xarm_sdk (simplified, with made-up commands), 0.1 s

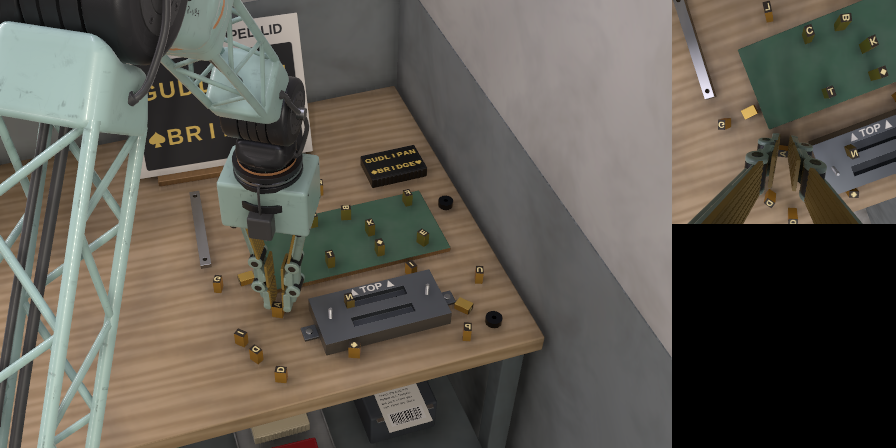R 709 256 36, 0 0 -100, 42 -91 0, 15. Base. Camera 30 -366 1077, 57 43 -70, 59 -81 -1
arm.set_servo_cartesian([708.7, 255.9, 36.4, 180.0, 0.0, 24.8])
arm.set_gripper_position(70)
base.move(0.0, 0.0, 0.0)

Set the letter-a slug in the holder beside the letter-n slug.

arm.set_servo_cartesian([708.7, 255.9, 43.4, 180.0, 0.0, 24.8])
arm.set_gripper_position(2)
